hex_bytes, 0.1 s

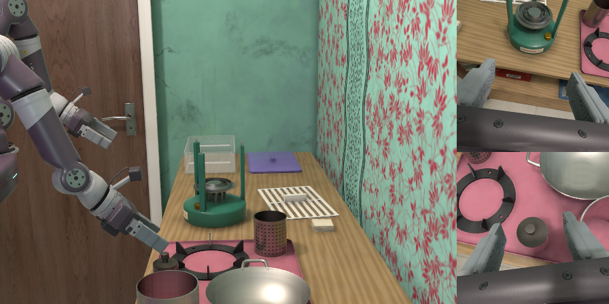R -165 445 1068, 69 68 24, 33 0 -94, 76. L -369 332 1571, 81 58 7, 5 5 -100, 94. Base. Camera 602, -1 24 97, 100 2 0

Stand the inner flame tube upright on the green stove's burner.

800800800800800800310800800800800800800000800800800
